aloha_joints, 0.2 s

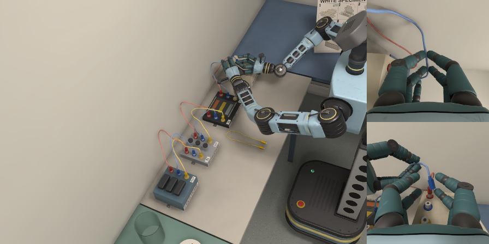R joints 63 49 -102 99 -51 -59 -143, 627 -189 143, 99 12 9, 13 -99 -1, 28, tips 19 -23 131, 19 21 131, -19 21 131, -19 -21 131. L joints 67 5 -92 53 -93 -20 -6, 677 -140 179, 68 -73 5, 5 11 99, 0, tips 18 4 132, 19 -10 132, -19 -8 133, -19 8 132. Torso joints 683. Base. Camera 1 1263 1615, 38 -51 -77, -88 -45 -13
[1.175, 0.084, -1.612, 0.933, -1.631, -0.347, -0.108, 0.00, 0.018, 0.004, 0.132, 0.019, -0.010, 0.132, -0.019, -0.008, 0.133, -0.019, 0.008, 0.132, 1.108, 0.862, -1.783, 1.735, -0.885, -1.034, -2.495, 0.25, 0.019, -0.023, 0.131, 0.019, 0.021, 0.131, -0.019, 0.021, 0.131, -0.019, -0.021, 0.131, 0.683, 0.000, 0.000, 0.000]

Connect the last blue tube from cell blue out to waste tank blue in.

[1.175, 0.084, -1.611, 0.933, -1.631, -0.346, -0.108, 0.00, 0.018, -0.010, 0.126, 0.019, 0.011, 0.122, -0.019, 0.012, 0.122, -0.019, -0.011, 0.122, 1.107, 0.866, -1.784, 1.742, -0.886, -1.037, -2.496, 0.28, 0.019, -0.025, 0.131, 0.019, 0.023, 0.131, -0.019, 0.025, 0.131, -0.019, -0.024, 0.131, 0.683, 0.000, 0.000, 0.000]
